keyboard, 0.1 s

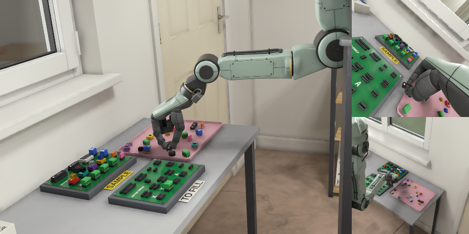R -66 513 1275, -3 100 1, -96 -3 26, 0, tips 19 44 148, 22 68 150, 8 54 76, -13 51 68. Camera 576, -3 32 95, 100 9 0

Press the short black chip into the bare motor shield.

> a11 f1 s18 e2
